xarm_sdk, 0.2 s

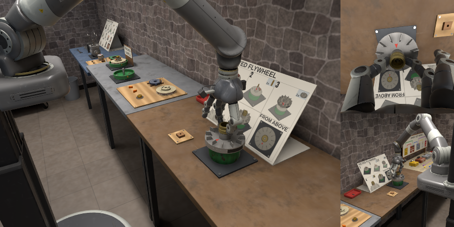R 615 -295 139, 0 0 -100, 12 99 0, 35, tips 0 -30 175, 30 102 174, 0 29 178, -30 98 175. Base. Camera 135 -928 606, 35 81 -47, 90 -43 -6
arm.set_servo_cartesian([615.4, -295.3, 138.6, 179.9, -0.2, 173.4])
arm.set_gripper_position(198)
arm.move_thumb(0.0, -29.7, 175.1)
arm.move_index(30.3, 101.6, 173.5)
arm.move_middle(0.0, 29.0, 177.9)
arm.move_ring(-30.3, 97.7, 175.4)
base.move(0.0, 0.0, 0.0)

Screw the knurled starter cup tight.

arm.set_servo_cartesian([616.5, -294.8, 139.7, 179.9, -0.2, 146.4])
arm.set_gripper_position(117)
arm.move_thumb(0.0, -4.0, 165.4)
arm.move_index(30.3, 99.3, 174.0)
arm.move_middle(0.0, -13.9, 158.0)
arm.move_ring(-30.3, 97.0, 175.8)
base.move(0.2, 0.0, 0.0)
